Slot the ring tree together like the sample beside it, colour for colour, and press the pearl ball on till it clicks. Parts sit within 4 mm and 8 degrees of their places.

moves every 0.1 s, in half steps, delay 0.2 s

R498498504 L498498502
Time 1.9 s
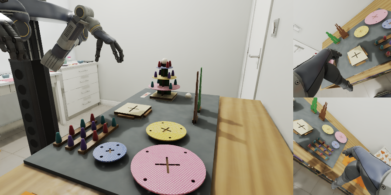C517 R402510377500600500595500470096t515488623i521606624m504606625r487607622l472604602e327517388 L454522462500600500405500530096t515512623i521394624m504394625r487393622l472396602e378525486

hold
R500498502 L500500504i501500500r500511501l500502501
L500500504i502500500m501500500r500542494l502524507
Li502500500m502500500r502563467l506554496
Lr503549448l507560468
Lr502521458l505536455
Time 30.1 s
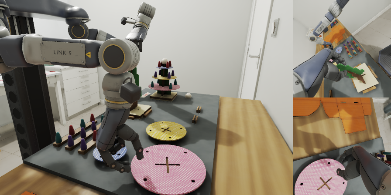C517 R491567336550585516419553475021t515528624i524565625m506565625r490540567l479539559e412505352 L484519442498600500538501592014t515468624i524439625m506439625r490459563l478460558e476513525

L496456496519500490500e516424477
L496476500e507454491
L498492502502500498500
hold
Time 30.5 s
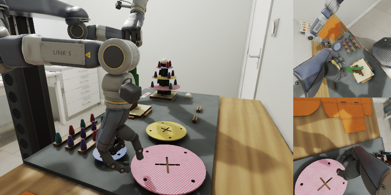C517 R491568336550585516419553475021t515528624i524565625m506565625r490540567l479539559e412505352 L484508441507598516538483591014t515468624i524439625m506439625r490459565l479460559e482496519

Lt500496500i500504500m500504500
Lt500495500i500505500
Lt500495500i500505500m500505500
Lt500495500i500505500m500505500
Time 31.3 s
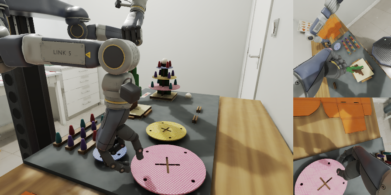C517 R491567336550585516419553475021t515528624i524565625m506565625r490540567l479539559e412505352 L484508441507598516538483591000t515460625i524447626m506447625r490459566l479460559e482494519

L498522502t503472486i496514493m498513492r500500497
L498536502t502482492i498509496m499509495r500500497l501500497
L500548502t501490496i499505498m498505498r500500497
L500554504t501489496i498506498r500500497l501499498
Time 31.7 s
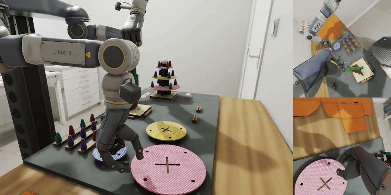C517 R491567336550585516419553475021t515528624i524565625m506565625r490540567l479539559e412505352 L484511441507599516538483591000t516456624i523450625m509450624r490459563l478460558e482496519

L500554502l500500498
L498544502t500494498i499504498m500503498l500500499
L498534502t500495499i499504499m500503499r500500501l500500501
L498526502r500500502e498508504
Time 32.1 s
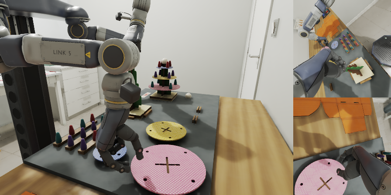C517 R491567336550585516419553475021t515528624i524565625m506565625r490540567l479539559e412505352 L484521441507598516538483591000t515456624i524449625m506450625r490459560l479460555e480503521

L500520504t501494498
L500514504t500495498r500500501l500500501
L500512504r500500501
L500502502t501493498m499504498
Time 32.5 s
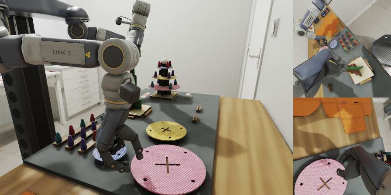C517 R491567336551585516419553475021t515528624i524565625m506565625r490540567l479539559e412505352 L484525441507599515538483591000t515456624i524449626m507449625r490459562l479460556e479505522

L502490502t501492498i498505498m499505498
L500480502t501491497
L496474504t501492497
L496482504t501491497i499505498
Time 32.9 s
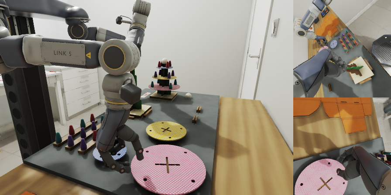C517 R491568336550585516419553475021t515528624i524565625m506565625r490540567l479539559e412505352 L484524441507598516538483591000t515456624i524449626m506450625r490459563l478460557e480504522

L498492502t501490496m500505497
Lt501489496i499506497r500500499
Lt501488495i498507497
Lt501486494i497508497m499507496l501500499
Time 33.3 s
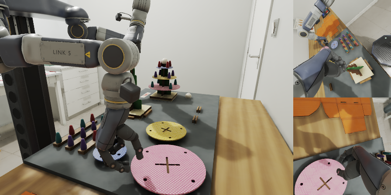C517 R491567336551585516419553475021t515528624i524565625m506565625r490540567l479539559e412505352 L484521442507598516538483591000t515456624i524449626m506450625r490459563l478460557e480503522

Lt501488495i498507497m499506496r500500497l501499498
Lt500495499i499504499m500503499l501499498
Lt500499499i500502499m500501500r500500497l500500498
Li499501499m500501500r500499499
Lt500499499m500501500r500499501l500501501
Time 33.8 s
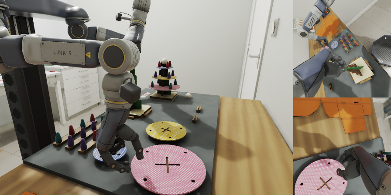C517 R491567336550585516419553475021t515528624i524565625m506565625r490540567l479539559e412505352 L484521441507598516538483591000t515455624i524449626m505450625r490459560l479459555e480503522

Lt501497499m500501499
R498506502 Li500502500
R500522500498502500500
R502532500 Li499503499
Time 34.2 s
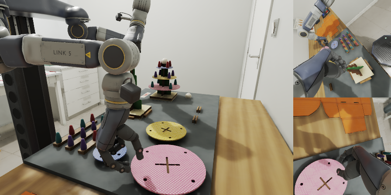C517 R491567336550585516419553475021t515528624i524565625m506565625r490540567l479539559e412505352 L484521441507598516538483591000t515457624i524449625m506450626r490459560l478460555e480503522

R502528500
R504520500
R508510503
R511504507
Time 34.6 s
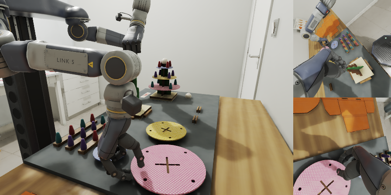C517 R492573336550585515419553475021t515528624i524565625m506565625r490540567l479539559e413508354 L484521441507598516538483591000t515457624i524449626m505449625r490458560l478460555e480503522

R515500509 Lt500497499
R511498507503500492500m500501500
R502494502506500478500i500500501
R490492497509500467500t500502500i500499500m500499500r500500499
